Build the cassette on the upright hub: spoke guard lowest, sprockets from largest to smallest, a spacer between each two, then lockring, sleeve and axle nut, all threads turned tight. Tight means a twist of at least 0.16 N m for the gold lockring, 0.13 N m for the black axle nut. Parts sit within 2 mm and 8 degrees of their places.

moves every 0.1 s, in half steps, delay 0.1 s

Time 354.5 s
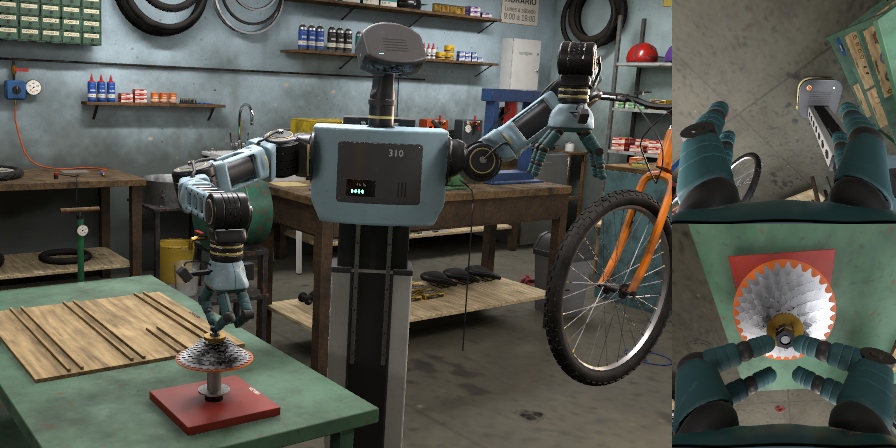C510 R452612597499600500433500574014t519485609i519515609m481516609r481484609e425556670 L617538647500600500400500503112t519566631i519434631m481434631r481566631e639499719

R479500512502362499500
R477498509502360499500
R477498504502360499500
R477498500500360500500
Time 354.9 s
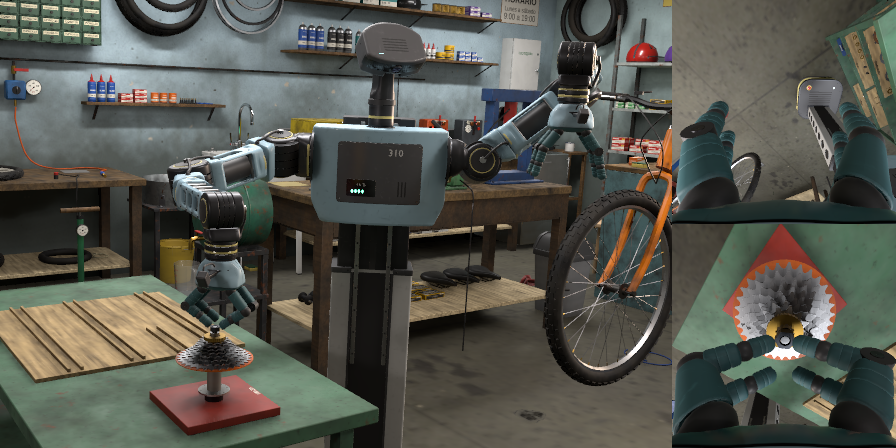C510 R449612599500600500400500503014t519485609i519515609m481516609r481484609e423555671 L616538647500600500400500503112t519566631i519434631m481434631r481566631e639499719

R478498494500362500500
R480498491500362500500
R483498487500362500500
R488500488500384500500t500505499i500495500m500495500r500505500
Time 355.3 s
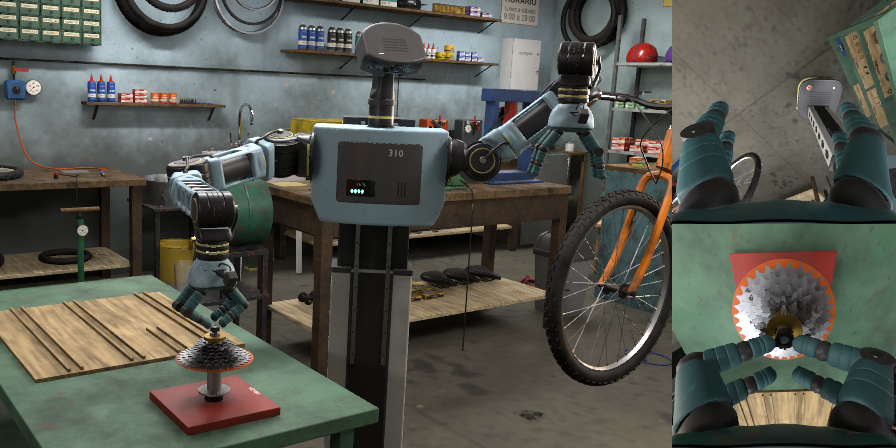C510 R445612598500600500428500430014t519485609i519515609m481516609r481484609e423554671 L616538647500600500400500503112t519566631i519434631m481434631r481566631e639499719

R493500492500428500500
R496500498500468500500t500505500m500495500r500505500
Rt500499500i500501500m500495500r500505500
R499500503500498500500m500495500r500505500
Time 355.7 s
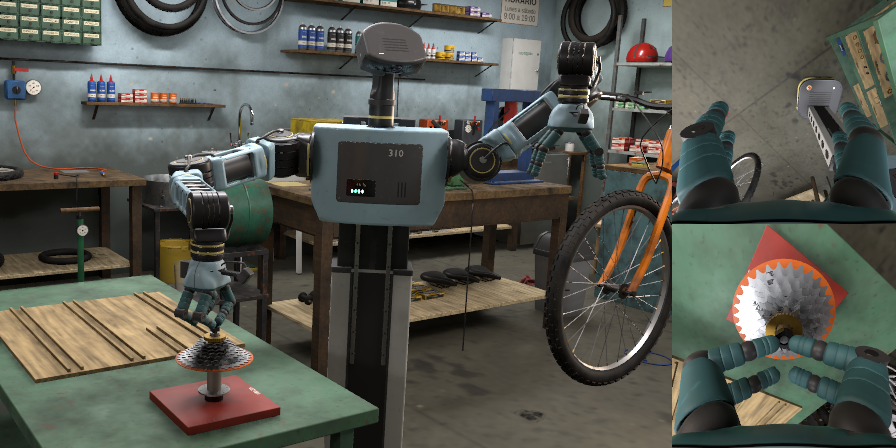C510 R444612596500600500463500407007t519489609i519512609m481511609r481489609e424553670 L617538647500600500400500503112t519566631i519434631m481434631r481566631e639499719

Rm500495500r500505500
Rt500501500i500499500m500500499r500500499
Rt500503499i500497499m500498498r500501498
Ri500496498m500497497r500502497
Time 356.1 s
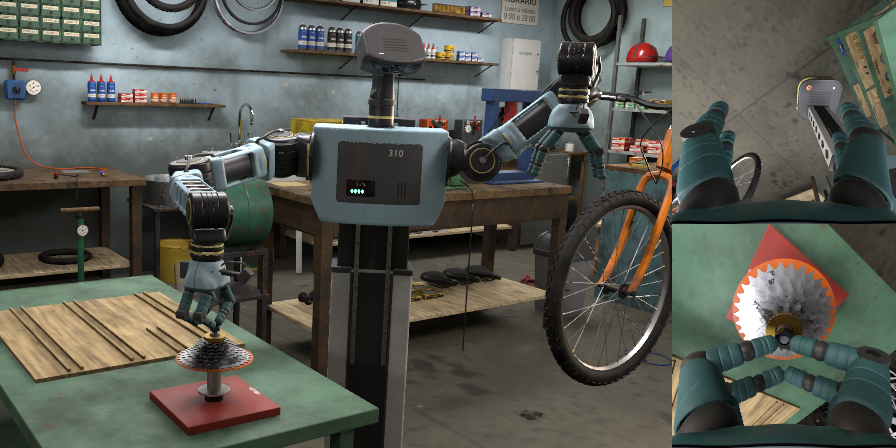C510 R444612596500600500463500407007t519489609i519512608m481507608r481493608e424553670 L616538647500600500400500503112t519566631i519434631m481434631r481566631e639499719

Rt500503499i500496498r500503498
R502500503500524500500t500503498i500495497m500497498r500503498
R506500510500568500500
R511500514500608500500
R516500516498632501500
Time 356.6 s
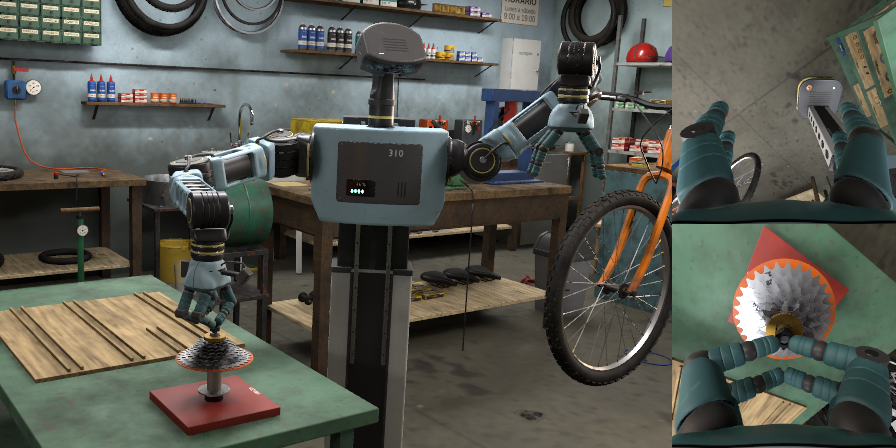C510 R444612597500600500445500417007t519489609i519512608m481506608r481494607e424554671 L616538647500600500400500503112t519566631i519434631m481434631r481566631e639499719

R520500514500640500500
R522500510500642500500
R524500505500642500500
R523500500500640500500
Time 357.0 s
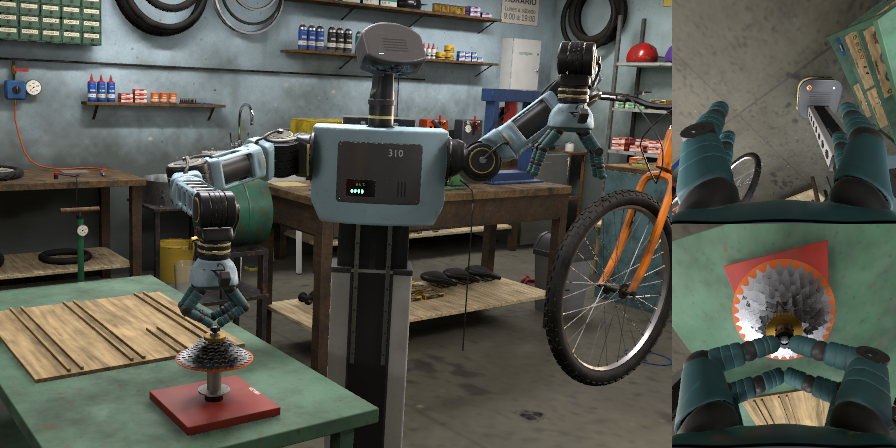C510 R448612599500600500402500482007t519489608i519512608m481506608r481494607e423555671 L616538647500600500400500503112t519566631i519434631m481434631r481566631e639499719

R523500496500640500500
R521500492500642500500
R518500487500642500500
R516500484500642500500
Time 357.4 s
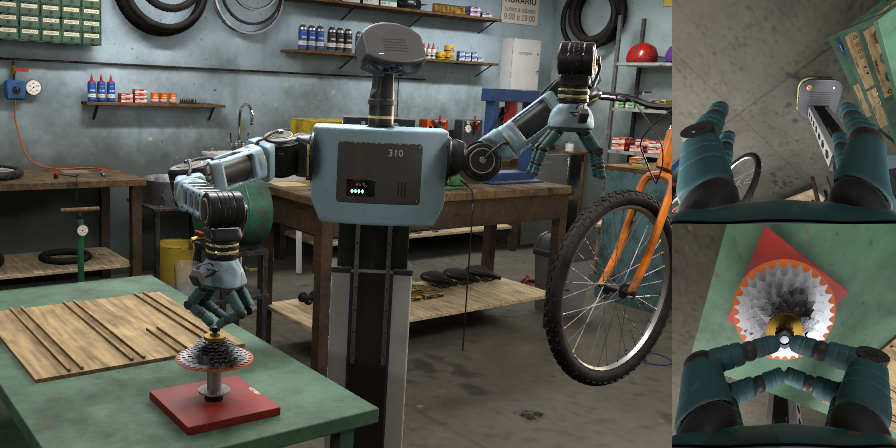C510 R452612598500600500426500567007t519489608i519512609m481506608r481494607e426556670 L616538647500600500400500503112t519566631i519434631m481434631r481566631e639499719

R512500481500640500500
R508500479500640500500
R503500477500640500500
R498500478498642501500
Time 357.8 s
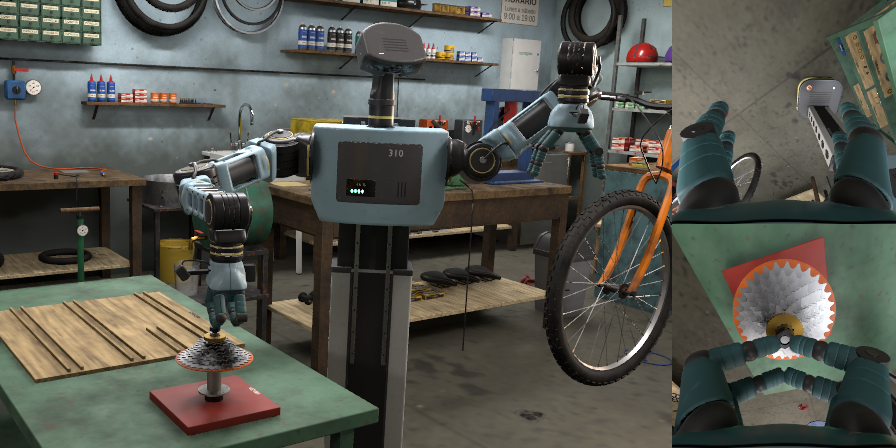C510 R453612595500600501488499599007t519489608i519512609m481506608r481494607e430557667 L616538647500600500400500503112t519566631i519434631m481434631r481566631e639499719

R494500478498642501500
R489500481498642501500
R485500483500640500500
R483500487500640500500
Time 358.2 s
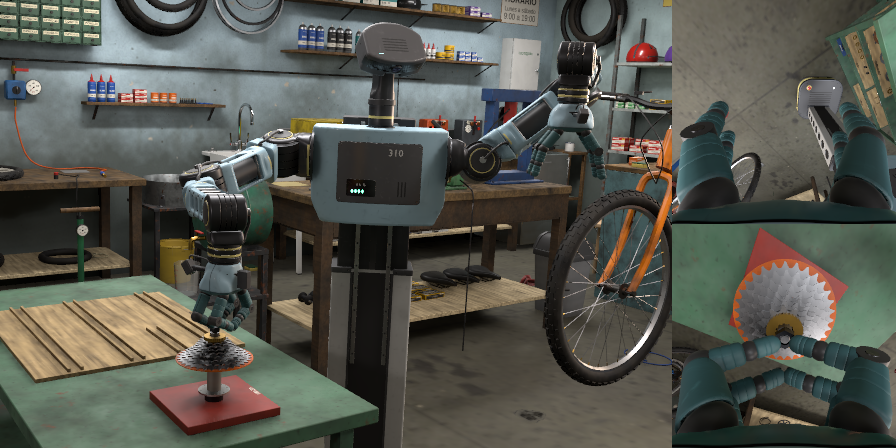C510 R452612591500600500564500577007t519489608i519512609m481506608r481494607e433557665 L616538647500600500400500503112t519566631i519434631m481434631r481566631e639499719

R480500491500640500500
R479500496498642501500
R477500500498642501500
R477500504498642501500
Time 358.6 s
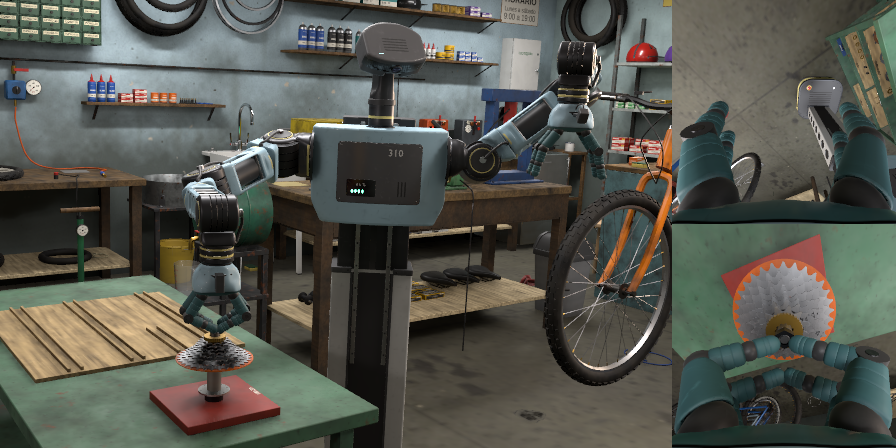C510 R448612590500600500600500506007t519489608i519512608m481506608r481494607e433558665 L616538647500600500400500503112t519566631i519434631m481434631r481566631e639499719

R479500508500642500500
R480500514500642500500
R485500514500616500500
R492500510500574500500
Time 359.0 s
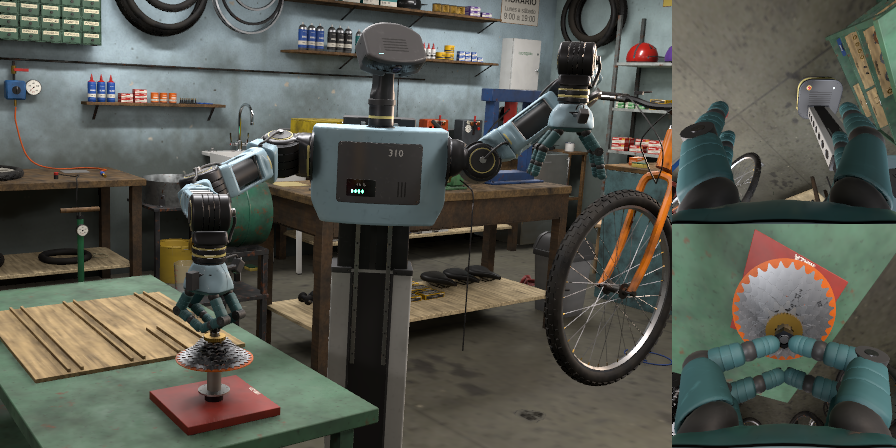C510 R445612591500600500573500431007t519489609i519512608m481506608r481494607e431559667 L616538647500600500400500503112t519566631i519434631m481434631r481566631e639499719

hold
hold
hold
hold
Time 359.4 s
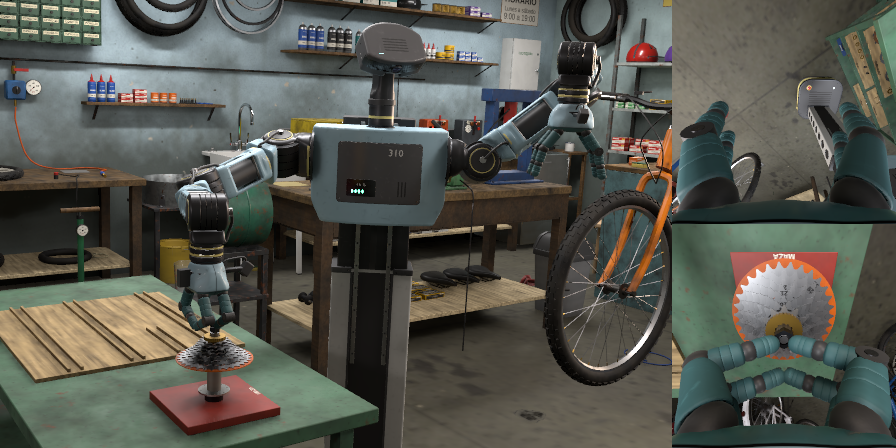C510 R444613592500600500555500417007t519489609i519512608m481506608r481494607e430560667 L616538647500600500400500503112t519566631i519434631m481434631r481566631e639499719

Rt500503499i500496498r500502499
Rt500501500i500499500m500499500r500501500
Rt500499500i500501500m500501500r500499500
Rt500497500i500504500m500503500r500497500
Rt500495500i500505500m500504500r500496500
Rt500496500i500502500
Rt500498500m500505500r500495500
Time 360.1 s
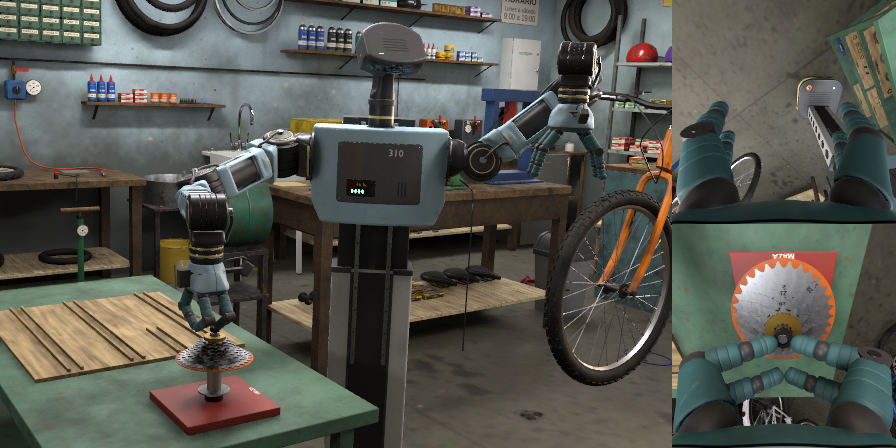C510 R444613591500600500556500417015t519484609i519515609m481510608r481490608e431560667 L617538647500600500400500503112t519566631i519434631m481434631r481566631e639499719

Rt500501500m500505500r500495500
R499498503500492500500m500504501r500496501
R503500498500456500500i500501501
R509500492500412500500t500500501
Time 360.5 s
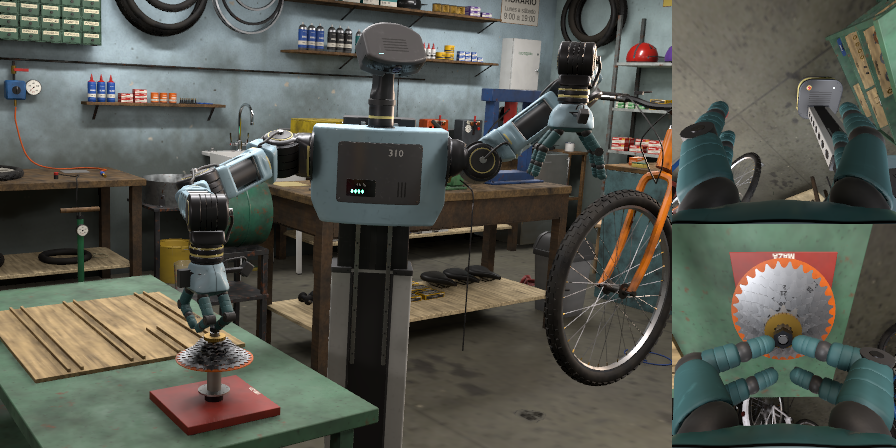C510 R444613592500600500558500418013t519485609i519515609m481514609r481486608e431559667 L617538647500600500400500503112t519566631i519434631m481434631r481566631e639499719

R514500489500380500500m500501500
R518498491500366500500t500499500m500501500
R520498495500362500500
R523498500500360500500
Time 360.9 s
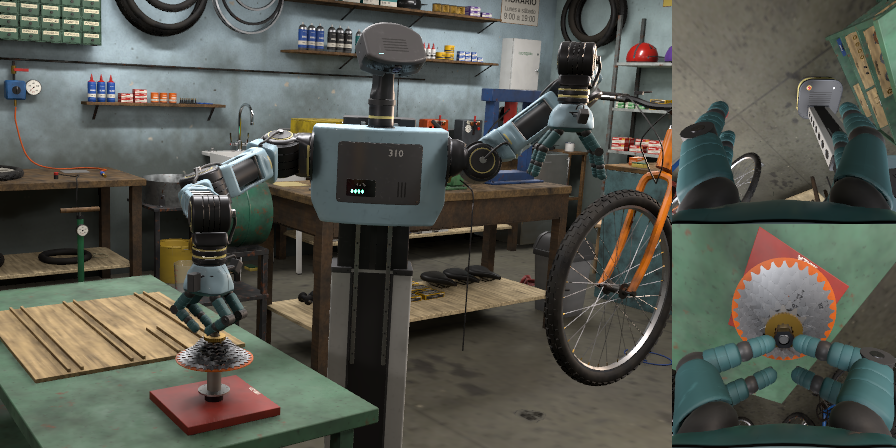C510 R447613590500600500596500471015t519484609i519516609m481515609r481485609e433558665 L617538647500600500400500503112t519566631i519434631m481434631r481566631e639499719

R524500505500360500500
R521498508500360500500
R519498512500362500500
R516498516500362500500
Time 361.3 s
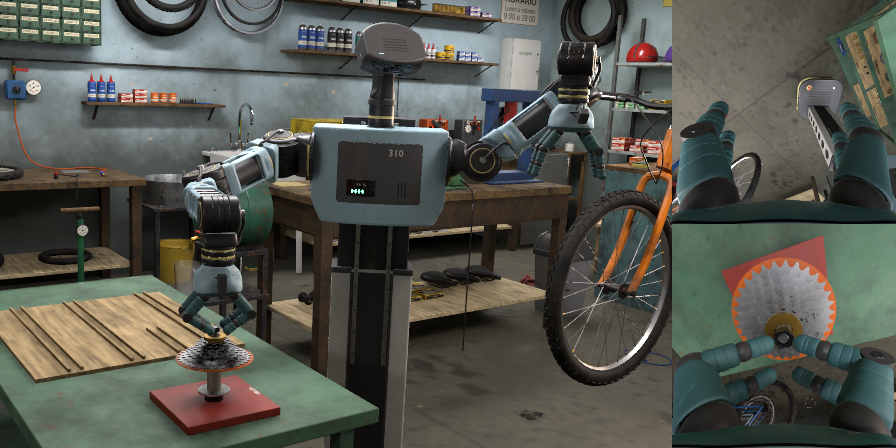C510 R451613590500600500587500549015t519484609i519516609m481515609r481485609e433557665 L617538647500600500400500503112t519566631i519434631m481434631r481566631e639499719

R514500520500362500500
R509500523500360500500
R505498525502360499500
R501498525502360499500
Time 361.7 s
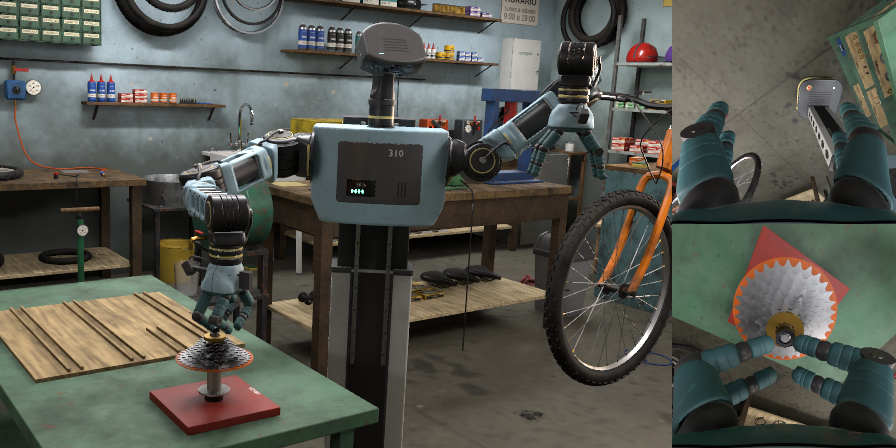C510 R453613593499600500525500597015t519484609i519516609m481515609r481485609e430557666 L617538647500600500400500503112t519566631i519434631m481434631r481566631e639499719

R495498524502362499500
R493500523499362498500
R487500522501362497500
R484500521502360499500
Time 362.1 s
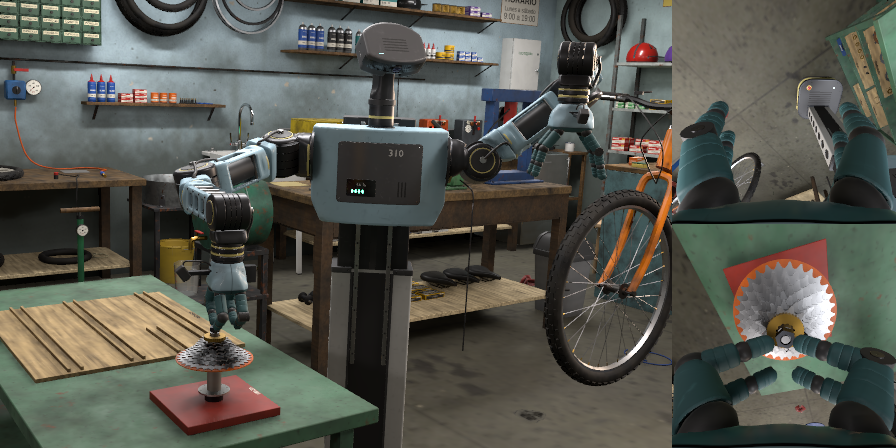C510 R452613597500600500439500579015t519484609i519516609m481515609r481485609e426556669 L617538647500600500400500503112t519566631i519434631m481434631r481566631e639499719

R480498517500360500500
R479498512500360500500
R479498508500362500500
R479500503500362500500
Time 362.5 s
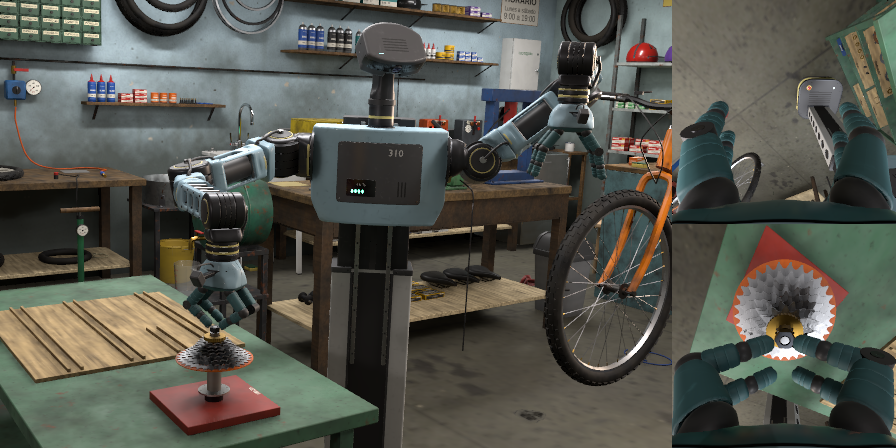C510 R449613599500600500401500511015t519484609i519516609m481515609r481485609e423555671 L616538647500600500400500503112t519566631i519434631m481434631r481566631e639499719

R478500499500362500500
R478498494500360500500
R479498489500360500500
R483498487500368500500t500505500m500495500r500505500
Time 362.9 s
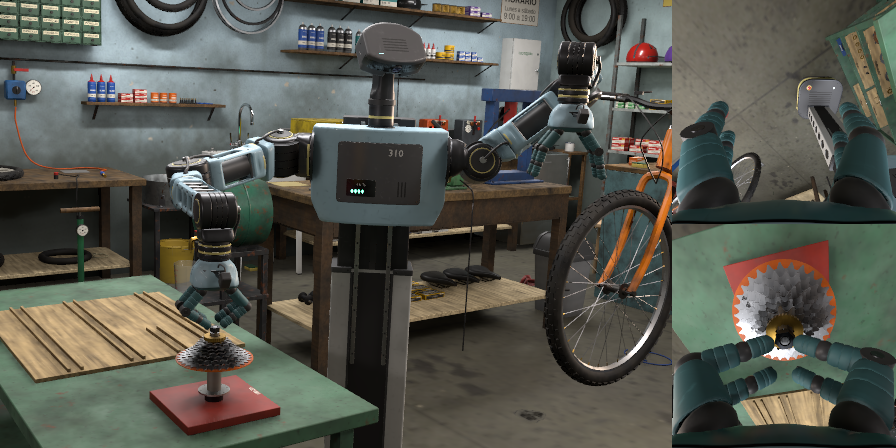C510 R446613598500600500417500444015t519484609i519516609m481515609r481485609e423554671 L616538647500600500400500503112t519566631i519434631m481434631r481566631e639499719

R489500490500406500500
R495500496500448500500t500505500m500495500r500505500
Rt500499500m500495500r500505500
Rm500495500r500505500
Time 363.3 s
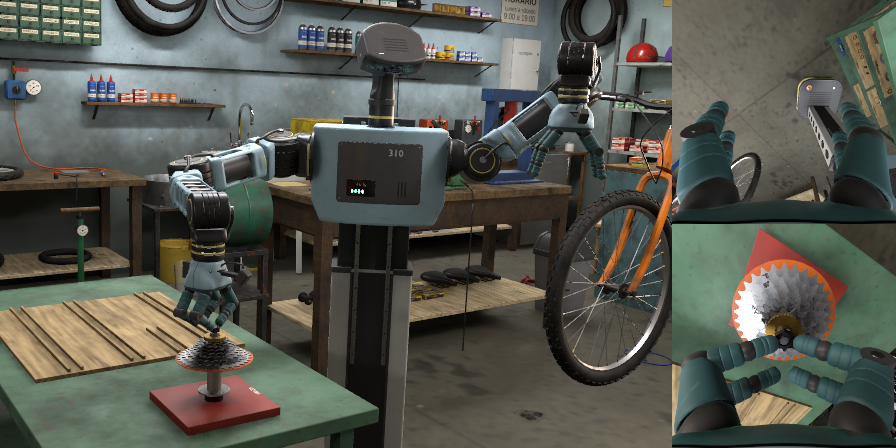C510 R444613596500600500456500410011t519489609i519516609m481511609r481490609e424554670 L617538647500600500400500503112t519566631i519434631m481434631r481566631e639499719

R498500501m500495500r500505500
Rt500501500i500499499m500500499r500500499
Rt500503499i500496498m500498498r500501498
Ri500495497m500498497r500502497
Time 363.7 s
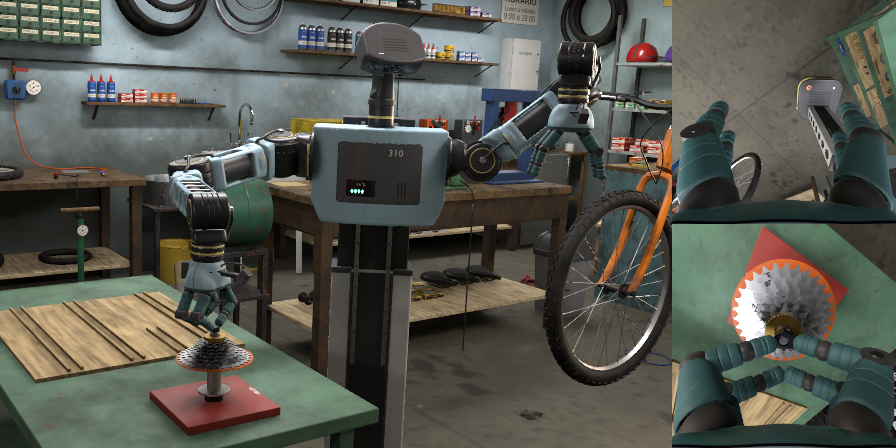C510 R444613596500600500456500410012t519487609i519515609m481508609r481493609e424554670 L616538647500600500400500503112t519566631i519434631m481434631r481566631e639499719

Rt500503499m500497498r500503498
Rt500503499i500497498m500497498r500503498
Ri500497499r500503498
R499500503500508500500m500497498r500503498
R502500508500546500500
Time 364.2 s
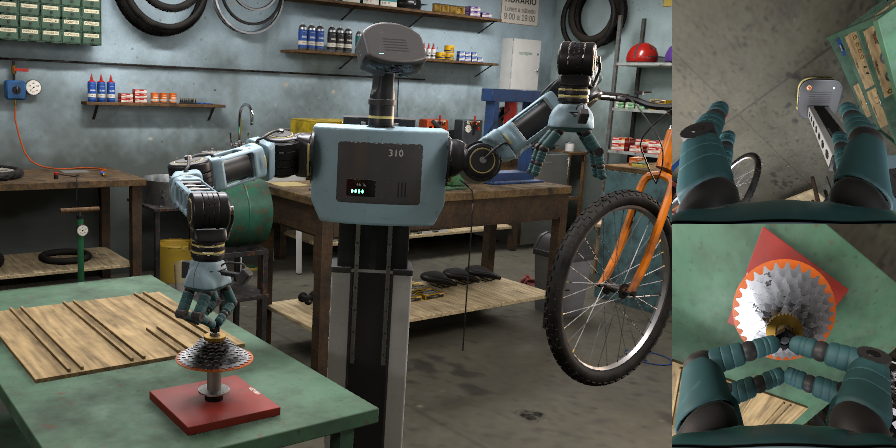C510 R444613596500600500456500410007t519489609i519512608m481506608r481494608e424554670 L617538647500600500400500503112t519566631i519434631m481434631r481566631e639499719

R508500514500588500500t500503498m500496498
R514500515500620500500
R517500513500634500500r500504498
R521500511500638500500
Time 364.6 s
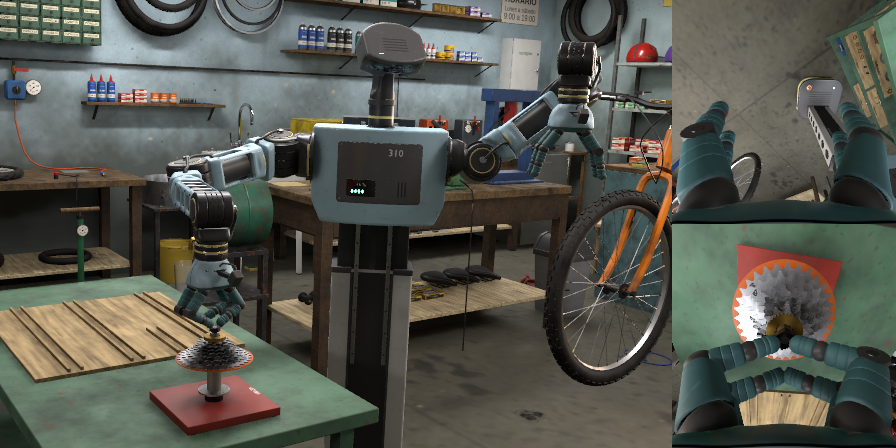C510 R446613598500600500414500449007t519489609i519512608m481506608r481494608e423554671 L617538647500600500400500503112t519566631i519434631m481434631r481566631e639499719

R522500506500640500500
R522500501500640500500
R521500497500640500500
R521500492500638500500
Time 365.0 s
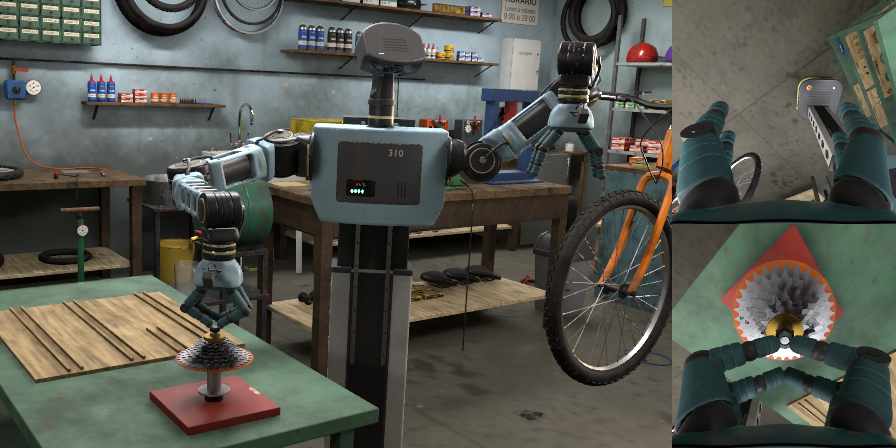C510 R450613599499600500404499527007t519489609i519513608m481506608r481494608e424556671 L616538647500600500400500503112t519566631i519434631m481434631r481566631e639499719

R519500489499638498500
R515500486499638498500
R511500484500638500500i500495497
R508500482500638500500
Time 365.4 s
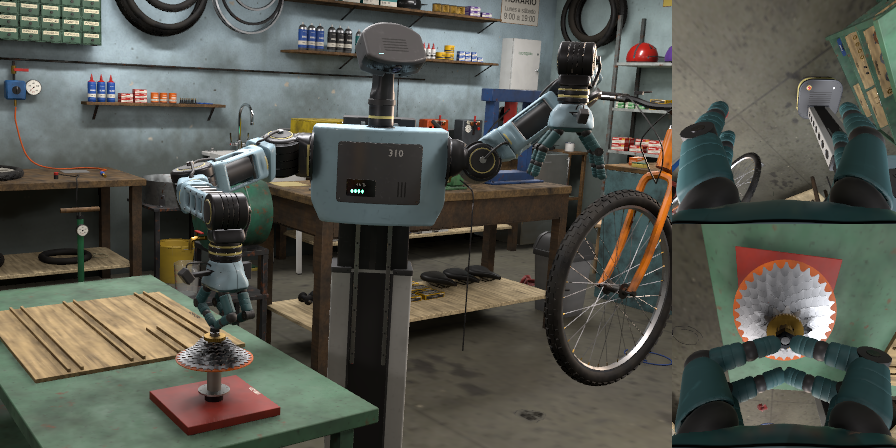C510 R452613596500600500452500588007t519490608i519513608m481506608r481494608e427557668 L616538647500600500400500503112t519566631i519434631m481434631r481566631e639499719

R505500481500640500500
R499500479498640501500t500502499
R496500481498638501500
R491500482498638501500
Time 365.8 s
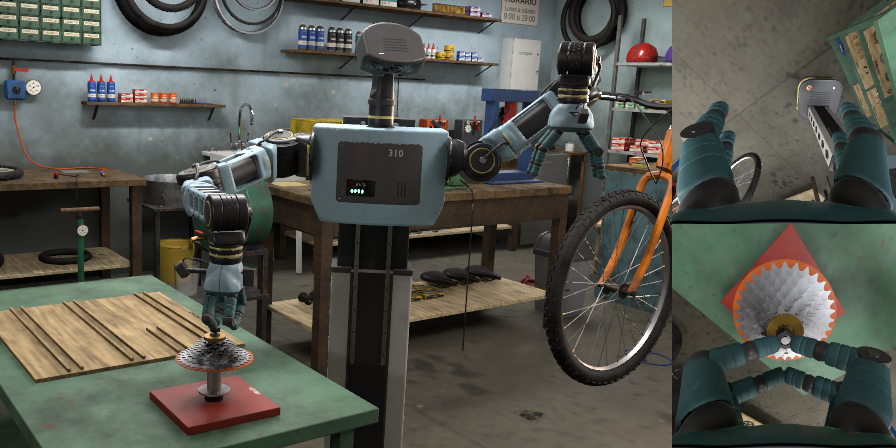C510 R452613593500600500531500595007t519490608i519513608m481506608r481494608e431557666 L616538647500600500400500503112t519566631i519434631m481434631r481566631e639499719

R488500484500638500500
R485500486500638500500
R482500490500638500500
R480500493498638501500
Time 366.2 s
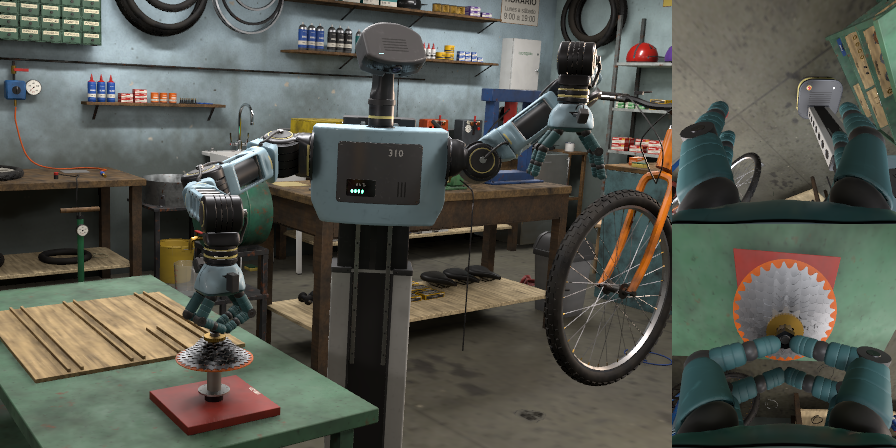C510 R450613590500600501590500544007t519489608i519513608m481506608r481494608e433558665 L616538647500600500400500503112t519566631i519434631m481434631r481566631e639499719

R478500499498640501500
R478500502498640501500
R478500506500640500500
R481500511500638500500
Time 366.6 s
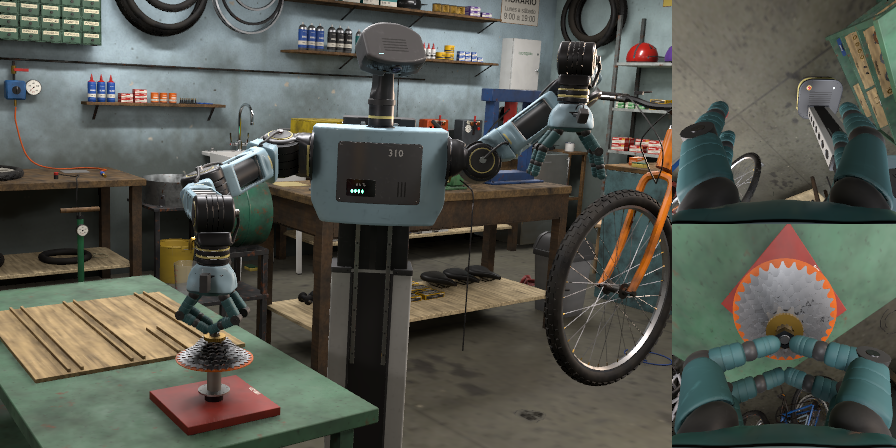C510 R446613590500600500590500457007t519489609i519512608m481506608r481494608e433558665 L616538647500600500400500503112t519566631i519434631m481434631r481566631e639499719

R483500515500632500500
R488500512500594500500
R495500508500552500500
hold
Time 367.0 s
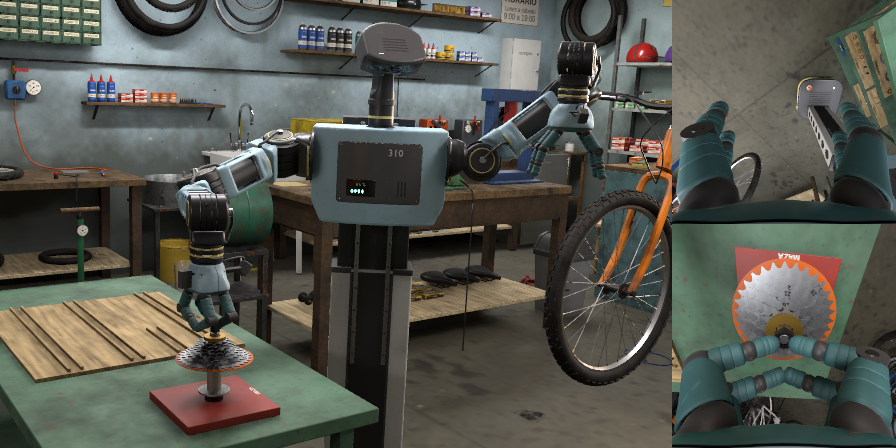C510 R444613592500600500559500419007t519489609i519512608m481506608r481494608e431560667 L617538647500600500400500503112t519566631i519434631m481434631r481566631e639499719

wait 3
Rt500502499i500498499m500498499r500502499
Rt500500499i500501500m500499500r500499500
Rt500498500i500502500m500502500r500498500
Rt500495500i500505500m500504500r500496500
Ri500502500m500505499
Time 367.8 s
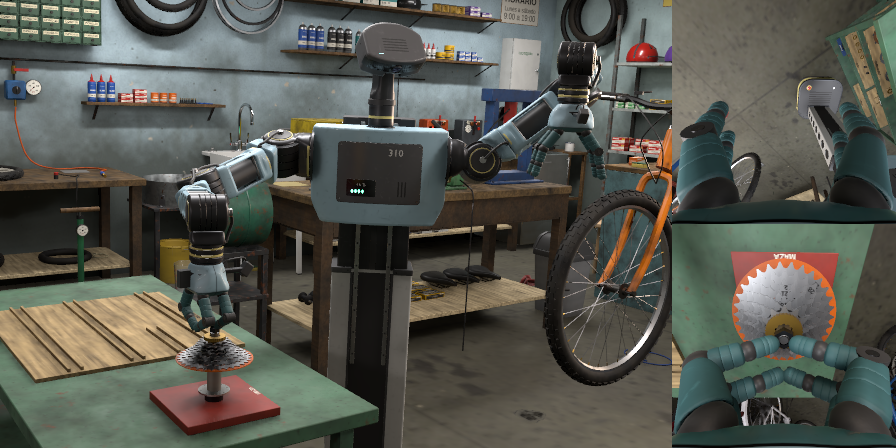C510 R444613592500600500557500418009t519488608i519513608m481507609r481492608e431560667 L616538647500600500400500503112t519566631i519434631m481434631r481566631e639499719

hold
Rt500500501m500505500r500495500
Ri500500501m500504501r500495501
R500500500500476500500
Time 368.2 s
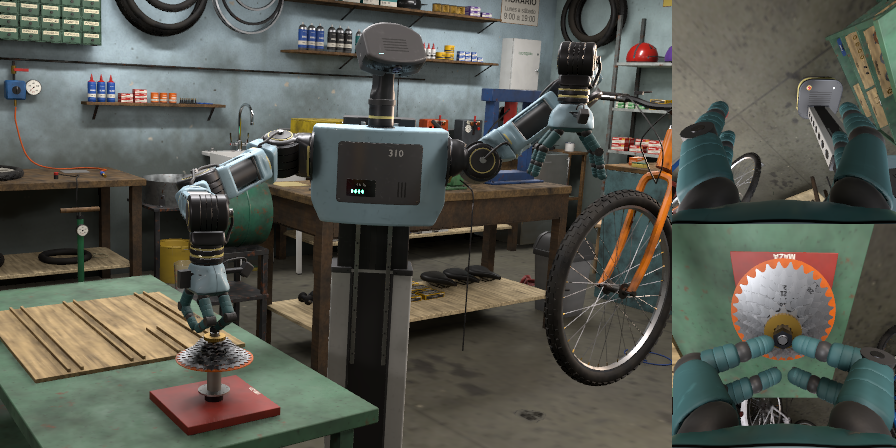C510 R445613592500600500557500418014t519484609i519515608m481513608r481488608e431560667 L617538647500600500400500503112t519566631i519434631m481434631r481566631e639499719

R506500494500432500500m500502501
R513498490500392500500
R517498490500370500500r500499500
R519498493500364500500
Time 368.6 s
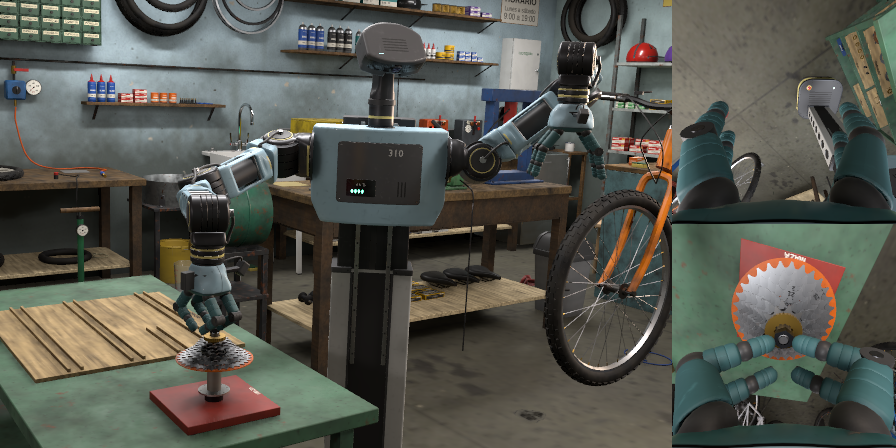C510 R446613590500600500584500446014t519485610i519515609m481515609r481485609e432558665 L616538647500600500400500503112t519566631i519434631m481434631r481566631e639499719

R521498497500362500500
R523500503500362500500
R521500508500362500500
R519498512499360498500
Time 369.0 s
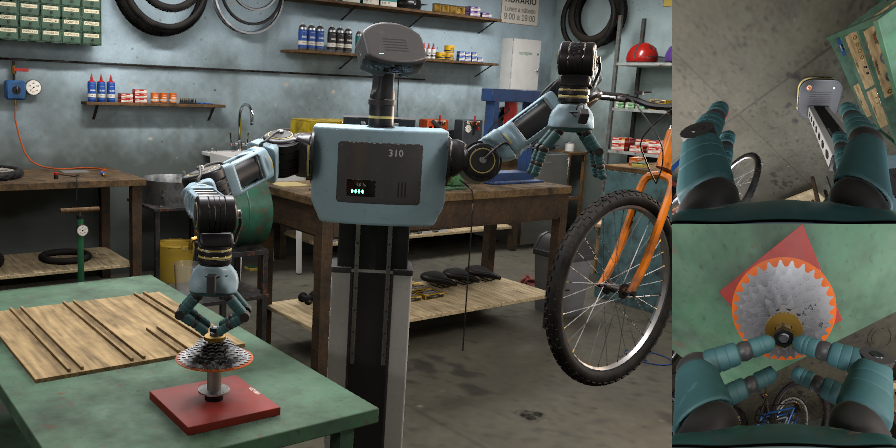C510 R449613589500600501597500523014t519485610i519515609m481515609r481485609e434557664 L617538647500600500400500503112t519566631i519434631m481434631r481566631e639499719

R518498515499360498500
R516498519500360500500
R512498521500362500500
R506498522500362500500
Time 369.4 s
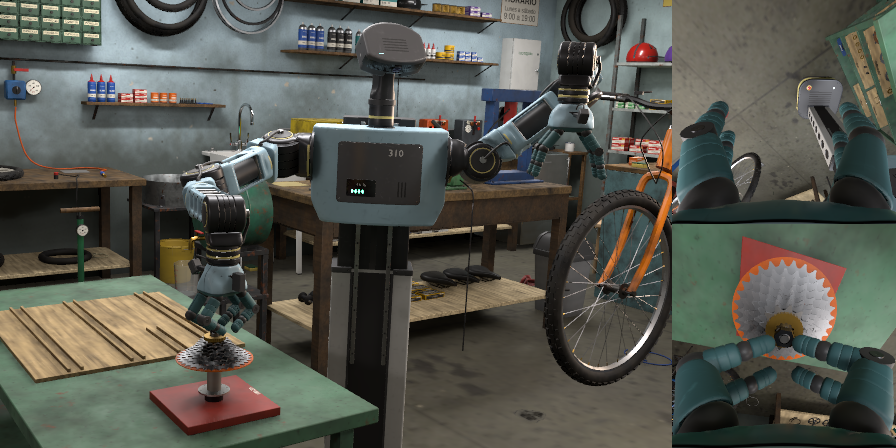C510 R453613592499600500542500591014t519485610i519515609m481515609r481485609e431557666 L617538647500600500400500503112t519566631i519434631m481434631r481566631e639499719

R503500524502362499500
R498500524500360500500
R494500525500360500500
R490500522500362500500i500501500
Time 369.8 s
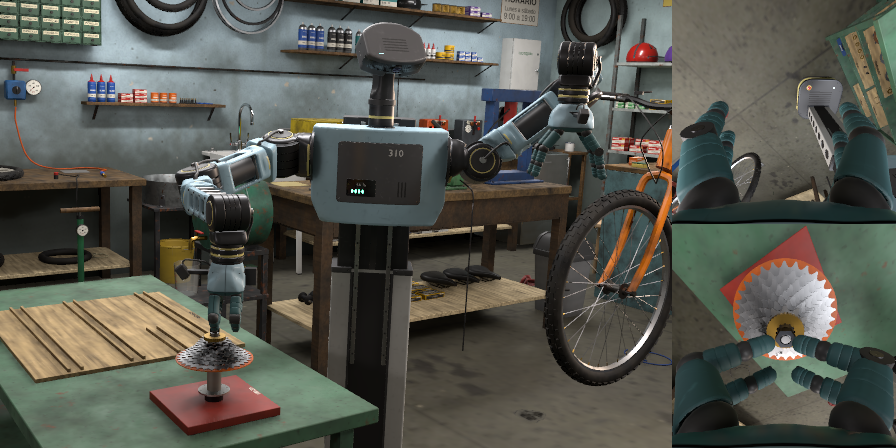C510 R453613595499600500473500596014t519485610i519515609m481515609r481485609e428556668 L617538647500600500400500503112t519566631i519434631m481434631r481566631e639499719

R486500520502362499500
R482498517502362499500
R480498514502360499500
R478498511502360499500
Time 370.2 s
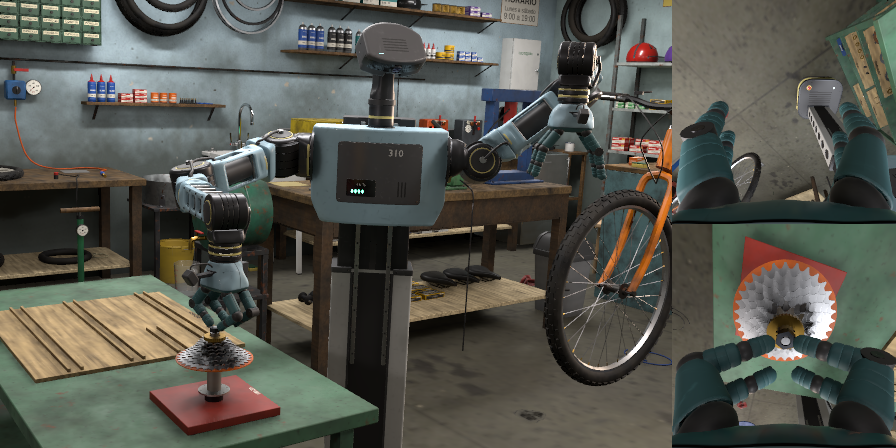C510 R450613598500600500408500539015t519485610i519516609m481515609r481485609e424555670 L616538647500600500400500503112t519566631i519434631m481434631r481566631e639499719

R478500506500360500500
R478500502500362500500
R476500495500362500500
R479498492500362500500
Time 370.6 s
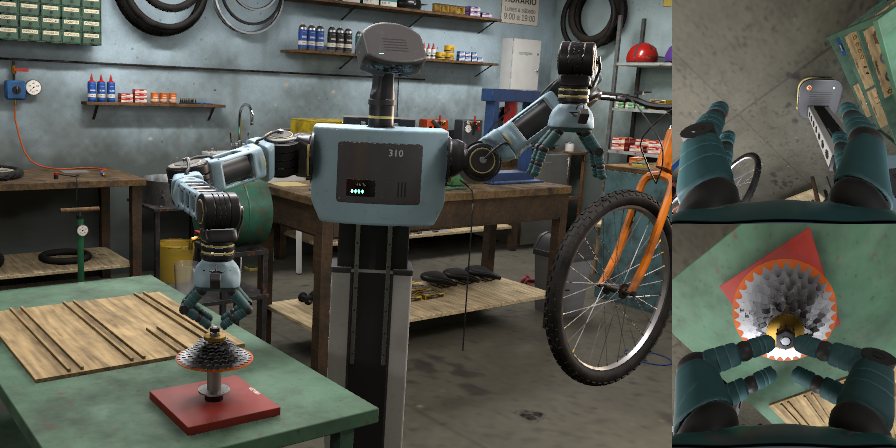C510 R447613599499600500405500470015t519485610i519516609m481515609r481485609e423555671 L616538647500600500400500503112t519566631i519434631m481434631r481566631e639499719

R481498488500360500500
R487498489500384500500t500506499i500495500m500495500r500505500
R491498493500428500500
R496498498500468500500t500505500i500495500m500495500r500505500
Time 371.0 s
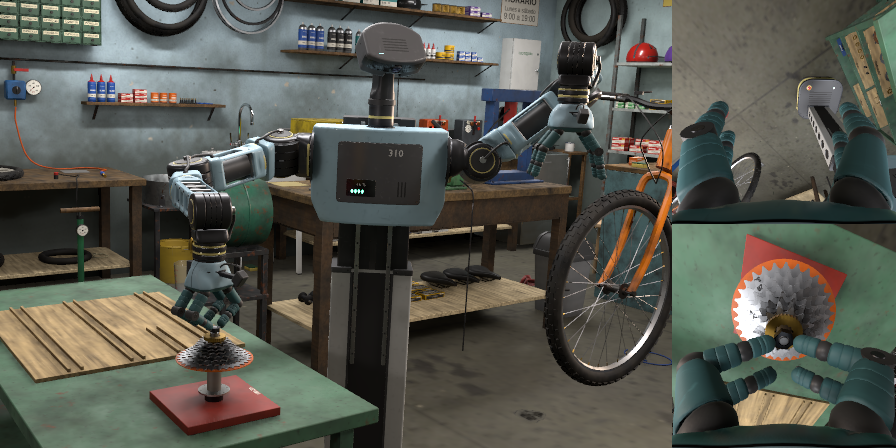C510 R444613597500600500450500413010t519488609i519514609m481513609r481487609e424554670 L616538647500600500400500503112t519566631i519434631m481434631r481566631e639499719

Rt500499500i500501500m500495500r500505500
Ri500501500m500495500r500505500
Rm500495500r500505500
Rt500502500i500498499m500499499r500501499
